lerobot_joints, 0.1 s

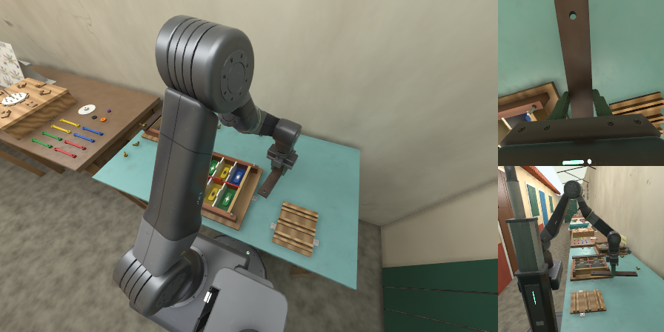R joints 103 47 86 0 47 -1, -118 -486 88, 0 0 -100, -98 20 0, 43. Torso joints 501. Base. Head -68 56. Camera -146 -69 710, 21 -52 -83, -93 -37 0
{"j1.pos": 102.7, "j2.pos": 46.7, "j3.pos": 85.9, "j4.pos": -0.4, "j5.pos": 47.3, "j6.pos": -1.1, "grip.pos": 39, "t1.pos": 500.8, "forward.pos": 0.0, "left.pos": 0.0, "turn_left.pos": 0.0, "pan.pos": -68.3, "tilt.pos": 56.1}

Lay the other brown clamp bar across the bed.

{"j1.pos": 99.8, "j2.pos": 40.6, "j3.pos": 94.8, "j4.pos": 0.3, "j5.pos": 44.8, "j6.pos": -3.1, "grip.pos": 30, "t1.pos": 500.9, "forward.pos": 0.0, "left.pos": 0.0, "turn_left.pos": 0.0, "pan.pos": -68.3, "tilt.pos": 56.0}
